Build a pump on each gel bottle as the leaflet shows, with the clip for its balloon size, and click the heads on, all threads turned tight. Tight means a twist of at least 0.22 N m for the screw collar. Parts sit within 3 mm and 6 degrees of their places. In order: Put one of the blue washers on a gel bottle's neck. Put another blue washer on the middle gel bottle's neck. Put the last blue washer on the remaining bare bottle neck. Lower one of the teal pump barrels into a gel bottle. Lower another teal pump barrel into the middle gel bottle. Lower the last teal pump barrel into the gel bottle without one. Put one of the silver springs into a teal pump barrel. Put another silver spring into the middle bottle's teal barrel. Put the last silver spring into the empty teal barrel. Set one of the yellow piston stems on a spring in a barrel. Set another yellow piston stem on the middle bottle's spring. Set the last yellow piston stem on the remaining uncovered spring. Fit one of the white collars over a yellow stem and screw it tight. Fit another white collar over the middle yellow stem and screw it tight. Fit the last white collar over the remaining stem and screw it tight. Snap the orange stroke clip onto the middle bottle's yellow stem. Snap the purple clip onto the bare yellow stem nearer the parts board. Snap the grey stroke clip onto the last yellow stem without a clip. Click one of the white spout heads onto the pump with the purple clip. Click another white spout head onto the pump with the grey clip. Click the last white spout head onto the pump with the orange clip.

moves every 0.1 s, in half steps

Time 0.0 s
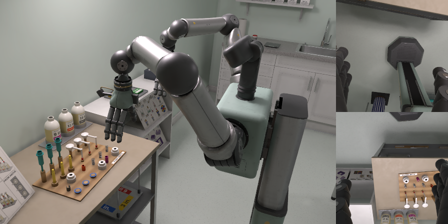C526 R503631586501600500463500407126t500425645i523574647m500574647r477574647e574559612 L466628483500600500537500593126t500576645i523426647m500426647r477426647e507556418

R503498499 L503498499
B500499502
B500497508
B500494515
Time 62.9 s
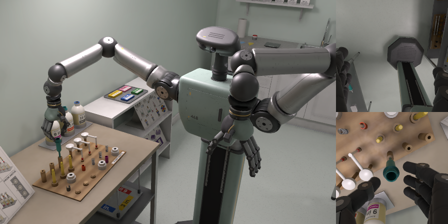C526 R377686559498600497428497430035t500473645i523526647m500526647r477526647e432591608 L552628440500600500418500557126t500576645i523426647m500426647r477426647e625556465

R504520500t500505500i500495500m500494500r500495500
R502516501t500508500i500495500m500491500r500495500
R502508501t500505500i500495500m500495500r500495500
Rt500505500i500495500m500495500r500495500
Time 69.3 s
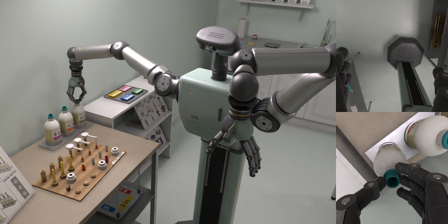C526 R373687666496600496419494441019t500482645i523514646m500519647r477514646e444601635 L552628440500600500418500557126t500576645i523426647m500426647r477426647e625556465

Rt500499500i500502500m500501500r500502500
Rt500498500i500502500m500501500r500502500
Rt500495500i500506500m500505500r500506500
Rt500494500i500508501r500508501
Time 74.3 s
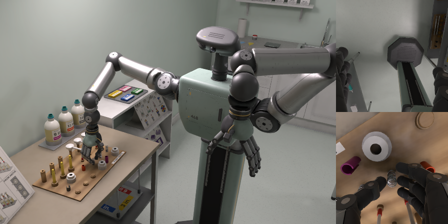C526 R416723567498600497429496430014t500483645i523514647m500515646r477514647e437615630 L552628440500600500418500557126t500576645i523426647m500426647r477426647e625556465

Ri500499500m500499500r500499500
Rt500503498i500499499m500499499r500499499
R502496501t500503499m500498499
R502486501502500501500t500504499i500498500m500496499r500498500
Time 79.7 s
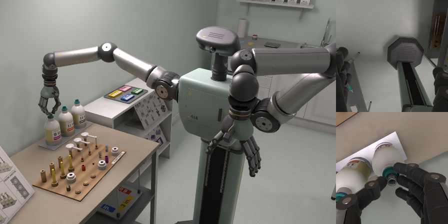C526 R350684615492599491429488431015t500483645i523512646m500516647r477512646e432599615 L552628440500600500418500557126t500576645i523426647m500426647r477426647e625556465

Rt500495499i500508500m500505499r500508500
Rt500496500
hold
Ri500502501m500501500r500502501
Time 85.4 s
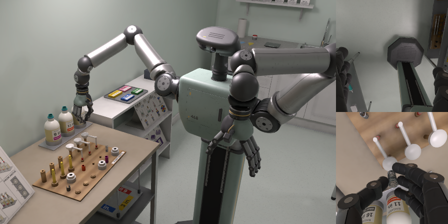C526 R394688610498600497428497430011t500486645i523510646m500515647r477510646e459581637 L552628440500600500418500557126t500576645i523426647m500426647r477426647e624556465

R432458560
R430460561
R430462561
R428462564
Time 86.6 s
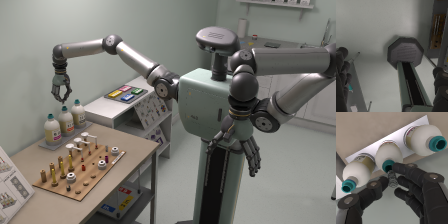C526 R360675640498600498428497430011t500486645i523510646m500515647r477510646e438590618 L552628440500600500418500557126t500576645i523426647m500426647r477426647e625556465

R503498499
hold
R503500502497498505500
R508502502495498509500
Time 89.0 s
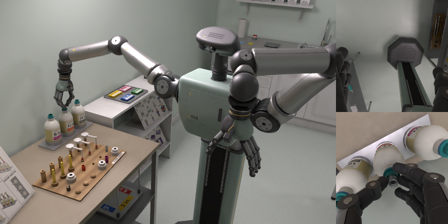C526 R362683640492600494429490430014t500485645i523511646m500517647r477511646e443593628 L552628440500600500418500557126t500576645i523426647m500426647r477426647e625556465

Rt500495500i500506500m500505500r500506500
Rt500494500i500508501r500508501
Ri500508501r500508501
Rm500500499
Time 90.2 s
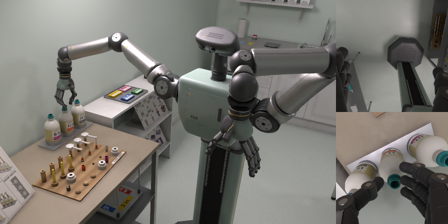C526 R368680635497600498429496430025t500478645i523520647m500520647r477520647e445587627 L552628439500600500418500557126t500576645i523426647m500426647r477426647e625556465

R589516448
R591526444500500500500
R588534445
R585538446
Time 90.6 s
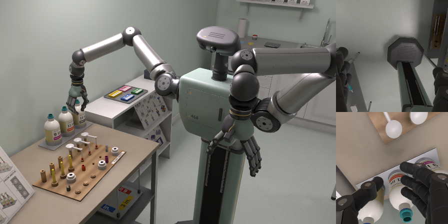C526 R388685624497600498429496430026t500477645i523521647m500521647r477521647e459583638 L552628440500600500418500557126t500576645i523426647m500426647r477426647e624556465

R585536446
R588536445
R591536444e524498514
R588534445
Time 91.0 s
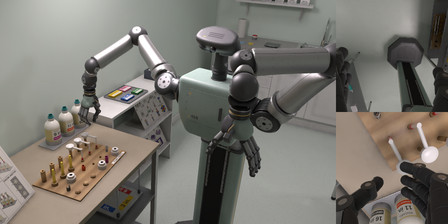C526 R406694611497600498428496430026t500477645i523521647m500521647r477521647e466583643 L552628440500600500418500557126t500576645i523426647m500426647r477426647e624556465

R585538446
R581544448
R570554455
R550564467
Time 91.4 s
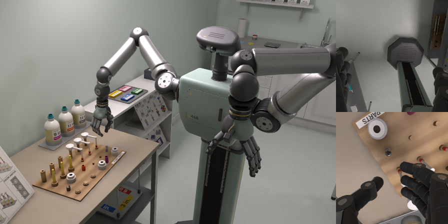C526 R424704600497600498428496430026t500477645i523521647m500521647r477521647e466586645 L552628440500600500418500557126t500576645i523426647m500426647r477426647e624556465

R531562479
R515546490
R505524499
hold
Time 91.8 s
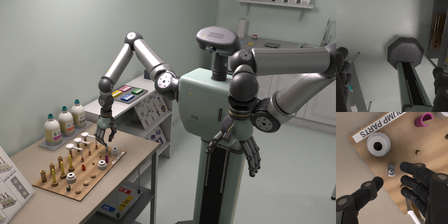C526 R427715597498600498428497430026t500477645i523521647m500521647r477521647e460591644 L552628440500600500418500557126t500576645i523426647m500426647r477426647e624556465

R504498500
hold
hold
R502510501
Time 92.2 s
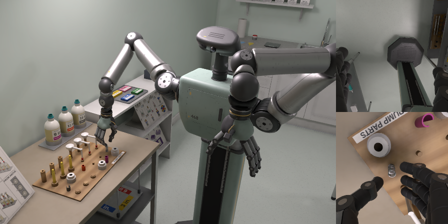C526 R428715597497600498428497430026t500477645i523521647m500521647r477521647e460591644 L552628440500600500418500557126t500576645i523426647m500426647r477426647e624556465

R504520500
R504522500
R503522499t500502500i500498500m500498500r500498500
R503522499t500505500i500494500m500494500r500494500
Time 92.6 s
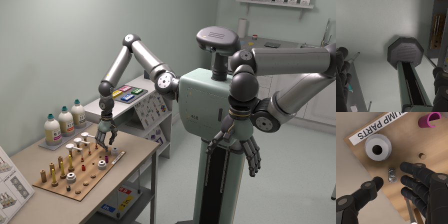C526 R428720597498600498428497430026t500477645i523521647m500521647r477521647e457594643 L552628440500600500418500557126t500576645i523426647m500426647r477426647e624556465

R502518501t500505500
R502508501t500505500i500494500m500494500r500494500
Rt500505500i500495500m500495500r500495500
R503498499t500503499i500498499m500498499r500498499
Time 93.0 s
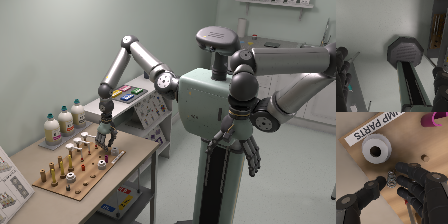C526 R428723597498600498429497430014t500483645i523514647m500515647r477514647e455595643 L552628440500600500418500557126t500576645i523426647m500426647r477426647e624556465

Rt500505498i500498499m500497499r500498499
Rt500503499m500498499
Ri500499500m500497499r500499500
R502496501
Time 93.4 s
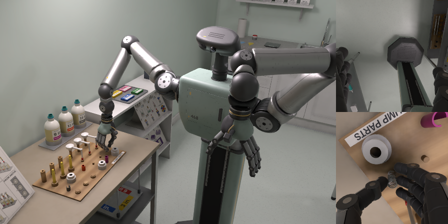C526 R428723597498600498429497430012t500485644i523512646m500515647r477512646e455595643 L552628440500600500418500557126t500576645i523426647m500426647r477426647e624556465

R502486501
R503470502
R500448512500502500500
R495430525
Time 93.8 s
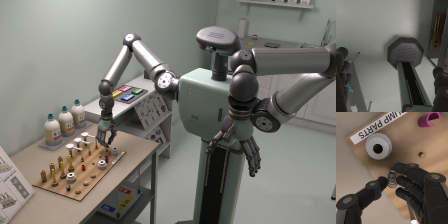C526 R427717598498600498428497431012t500485645i523512646m500515647r477512646e459592644 L552628440500600500418500557126t500576645i523426647m500426647r477426647e624556465

R484424546500502500500m500496499e561456515
R471430564500504500500t500503499i500499500r500499500e559462514
R458436575500504500500
R450444577500504500500
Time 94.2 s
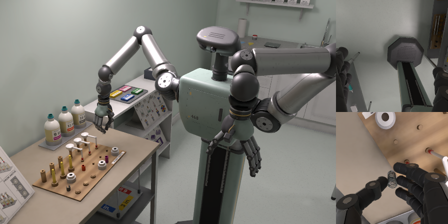C526 R421701611497600497427496432012t500485645i523511646m500514647r477511646e472583646 L552628440500600500418500557126t500576645i523426647m500426647r477426647e624556465

R447452575500506500500
R440454574500506500500t500503499
R438456570500504500500
R435456571500504500500
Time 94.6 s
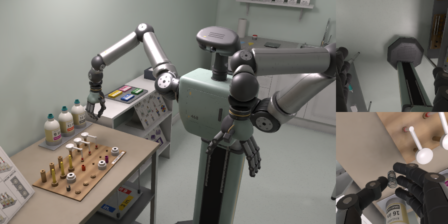C526 R408691627497600497424496435012t500485645i523511646m500515647r477511646e473579644 L552628440500600500418500557126t500576645i523426647m500426647r477426647e624556465

R433458570502506501500
R431460571502506501500
R429462570500504500500
R430464568500504500500
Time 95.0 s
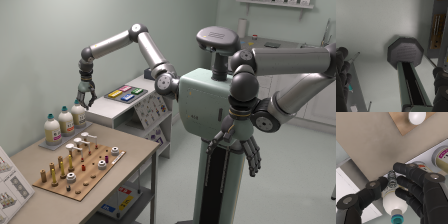C526 R392682642498600497422496438012t500485645i523511646m500515647r477511646e465580640 L552628440500600500418500557126t500576645i523426647m500426647r477426647e624556465

R432466569502506501500
R435466571
R441472570502504501500
R451478564
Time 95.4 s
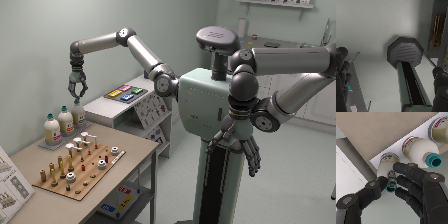C526 R377676658498600498420497441012t500485645i523511646m500515647r477511646e451585632 L552628440500600500418500557126t500576645i523426647m500426647r477426647e625556465

R467488548
R481496533
R494498515
hold
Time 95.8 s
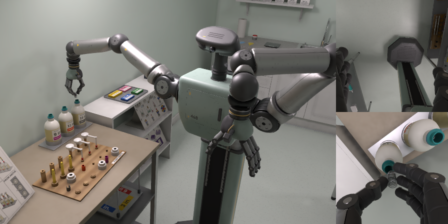C526 R371674665498600498419497441012t500485645i523511646m500515647r477511646e444591628 L552628440500600500418500557126t500576645i523426647m500426647r477426647e625556465

hold
hold
R504502500500502504500
R506508501499502506500
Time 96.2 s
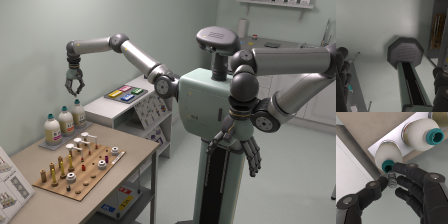C526 R371675665496600498419496441012t500485645i523511646m500515647r477511646e445590629 L552628439500600500418500557126t500576645i523426647m500426647r477426647e625556465

R511510502500500504500
R511510502
R509510501m500495498
R507514500
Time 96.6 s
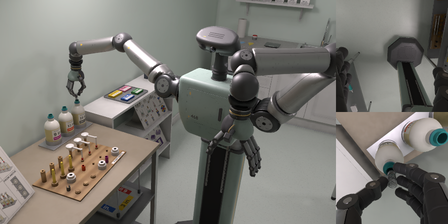C526 R373677665494600498419494441012t500485645i523511646m500514647r477511646e447590632 L552628440500600500418500557126t500576645i523426647m500426647r477426647e625556465

R504516500
R504518500
R504518500
R503516499
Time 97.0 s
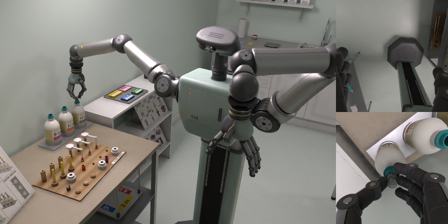C526 R373681665494600498419494441011t500485645i523511646m500514647r477511646e448592633 L552628440500600500418500557126t500576645i523426647m500426647r477426647e625556465

R503510499
hold
hold
hold
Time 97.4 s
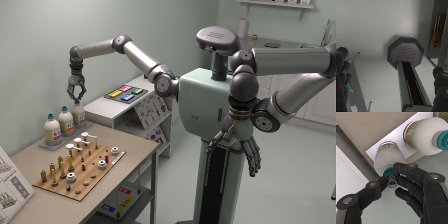C526 R373683665494600498419494441011t500485645i523511646m500514647r477511646e447593634 L552628440500600500418500557126t500576645i523426647m500426647r477426647e625556465

Rt500501500m500498500
Rt500499500m500499500
Ri500501500m500501500r500501500
Rt500499500
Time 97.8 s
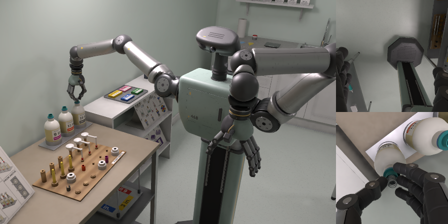C526 R373683665494600498419494441013t500484645i523511646m500515647r477511646e447593634 L552628440500600500418500557126t500576645i523426647m500426647r477426647e625556465

Rt500499500i500502500m500501500r500502500
Rt500498500i500502500m500502500r500502500
Rt500495500i500506500m500505500r500506500
Rt500495500i500507500r500507500
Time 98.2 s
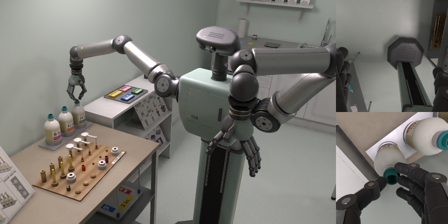C526 R373683665494600498419494441018t500482645i523514646m500517647r477514646e447593634 L552628440500600500418500557126t500576645i523426647m500426647r477426647e625556465

Ri500506500r500506500
hold
hold
Ri500501500r500501500
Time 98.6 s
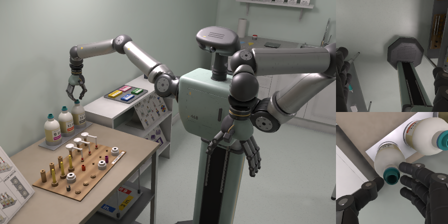C526 R373683665494600498419494441024t500478645i523520646m500521647r477520646e447593634 L552628440500600500418500557126t500576645i523426647m500426647r477426647e625556465

R503492502499500497500
R503482499500500496500
R504476486500500496500
R508476463
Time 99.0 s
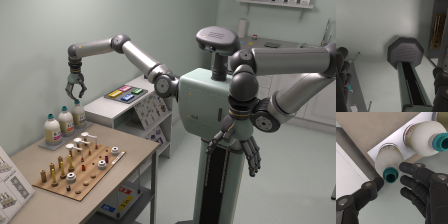C526 R373680663497600498419497441024t500478645i523520646m500521647r477520646e446592631 L552628440500600500418500557126t500576645i523426647m500426647r477426647e625556465

R514486436500498500500
R517494412
R517502396500498500500e521474503
R514510392498496499500e511482497
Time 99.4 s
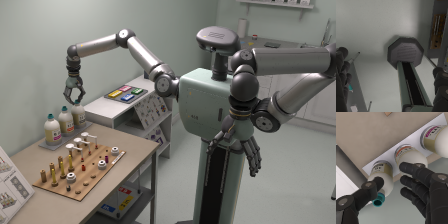C526 R376680643497600498420497440024t500478645i523520646m500521647r477520646e451585633 L552628440500600500418500557126t500576645i523426647m500426647r477426647e625556465

R513514391498496499500
R511514390500496500500
R512514393
R511516390498496499500
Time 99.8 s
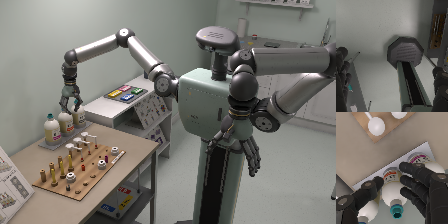C526 R378684619497600498422497438024t500478645i523520646m500521647r477520646e451584632 L552628440500600500418500557126t500576645i523426647m500426647r477426647e624556465

R510516392498496499500
R507516393499496502500
R505516392499496502500
R505516392
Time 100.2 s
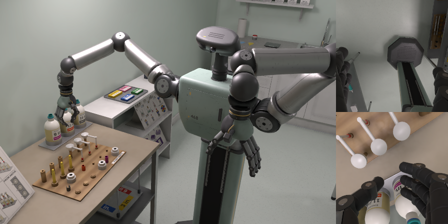C526 R379688595497600498424497436024t500478645i523520646m500521647r477520646e445589628 L552628440500600500418500557126t500576645i523426647m500426647r477426647e624556465

R507518393498496499500
R507518393e458530461
R505516396500496500500e458526452
R503516395499496502500e459520443
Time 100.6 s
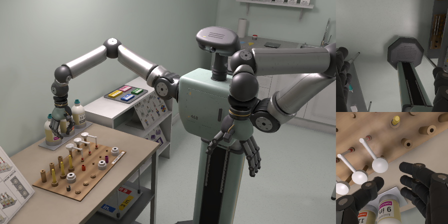C526 R380693571498600498425497433024t500478645i523520646m500521647r477520646e436595620 L552628440500600500418500557126t500576645i523426647m500426647r477426647e625556465

R505516396499496502500
R504514398
R503516395498496499500
R504518394
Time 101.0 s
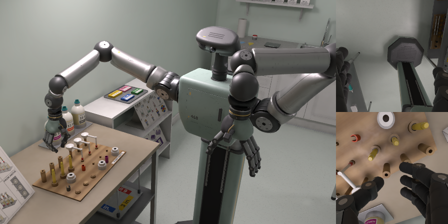C526 R380697548498600498427498432024t500478645i523520646m500521647r477520646e429595603 L552628440500600500418500557126t500576645i523426647m500426647r477426647e625556465

R505518396497496501500
R505518401
R506516415
R505510445
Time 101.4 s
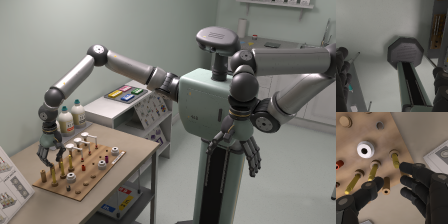C526 R380701528498600498428497430024t500478645i523520646m500521647r477520646e426594584 L552628439500600500418500557126t500576645i523426647m500426647r477426647e625556465

R506504471
R504500489
hold
hold
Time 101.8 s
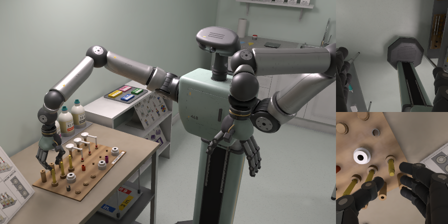C526 R381702525498600497428496431024t500478645i523520646m500521647r477520646e425595580 L552628440500600500418500557126t500576645i523426647m500426647r477426647e625556465

hold
R502496501
hold
R501496503
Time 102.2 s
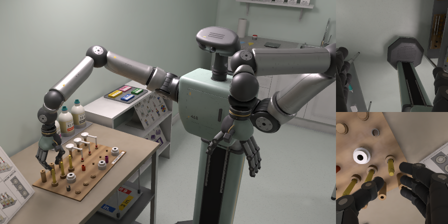C526 R381702525498600497428496430024t500478645i523520646m500521647r477520646e425594581 L552628440500600500418500557126t500576645i523426647m500426647r477426647e625556465

hold
hold
R503496502
hold
hold
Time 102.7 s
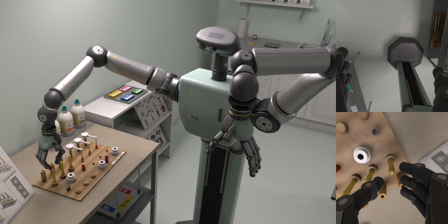C526 R380702526498600497428496431024t500478645i523520646m500521647r477520646e425594581 L552628440500600500418500557126t500576645i523426647m500426647r477426647e625556465

R502504501
R503512502
R504526500
R503538499500498500500
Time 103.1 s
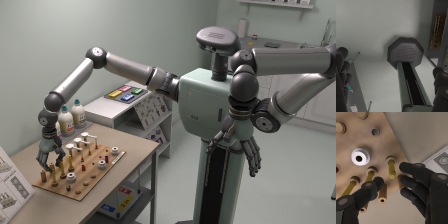C526 R381706526498600497428496430024t500478645i523520646m500521647r477520646e425596580 L552628440500600500418500557126t500576645i523426647m500426647r477426647e625556465

R502540501
R502536501t500501500m500498499
R503528502t500505500i500496500m500494499r500496500
R503518502i500493501m500494500r500493501
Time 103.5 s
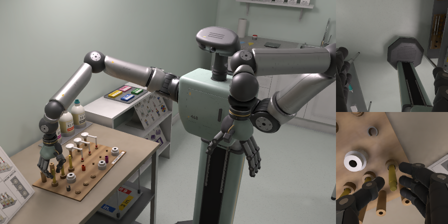C526 R381714526498600497429497430019t500480645i523518646m500517646r477518646e423600578 L552628440500600500418500557126t500576645i523426647m500426647r477426647e625556465

R503508502t500505500i500496500r500496500
Rt500505500i500495500m500495500r500495500
R503496499t500505500i500496500r500496500
Rt500503499i500498499m500498499r500498499
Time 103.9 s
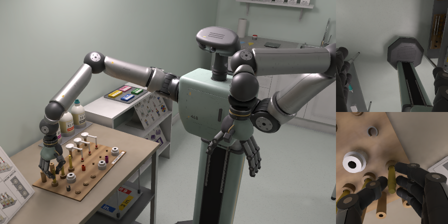C526 R381715526498600497429497430011t500485645i523513647m500514647r477513647e423601578 L552628440500600500418500557126t500576645i523426647m500426647r477426647e625556465

Rt500505498i500497499m500497499r500497499
Rt500507497i500497499m500495498r500497499
hold
R502488501i500497500m500493498r500497500
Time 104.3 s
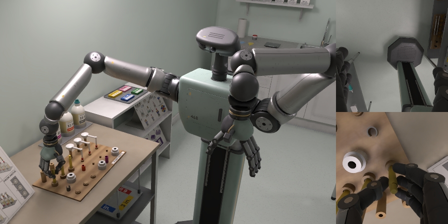C526 R381715526498600497429496430009t500487644i523510646m500514647r477510646e423601578 L552628440500600500418500557126t500576645i523426647m500426647r477426647e625556465

R502476501502500501500
R501458505t500506498
R500440512i500499499m500492497r500499499
R490432533i500499499r500499499
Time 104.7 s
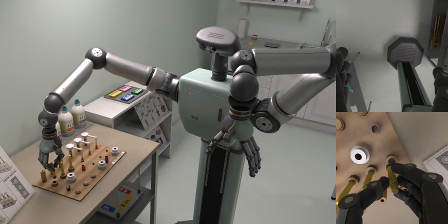C526 R380705528497600498429496430008t500488644i523508645m500514647r477508645e424597580 L552628439500600500418500557126t500576645i523426647m500426647r477426647e625556465

R477432556m500491497
R469438572
R470446580
R469452584
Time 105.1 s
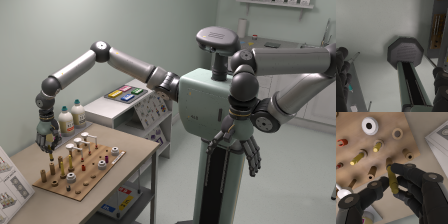C526 R374693541497600497429496430008t500488644i523507645m500514647r477507645e427592592 L552628440500600500418500557126t500576645i523426647m500426647r477426647e625556465

R467454587
R468456590
R471458589
R472460590502502501500
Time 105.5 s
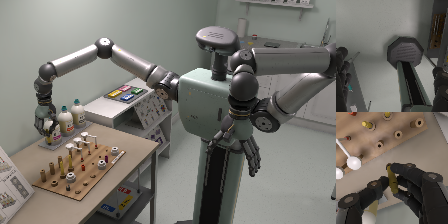C526 R365683563497600497429496430008t500488644i523507645m500514647r477507645e430591601 L552628440500600500418500557126t500576645i523426647m500426647r477426647e625556465

R472460590
R473460593e510486511
R474460592e508484502
R474460592
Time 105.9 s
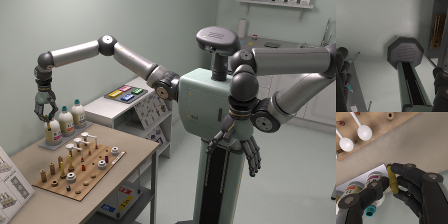C526 R358674583497600497428496430008t500488644i523507645m500514647r477507645e433588606 L552628440500600500418500557126t500576645i523426647m500426647r477426647e625556465

R474462592
R476466593
R475468594
R477474586
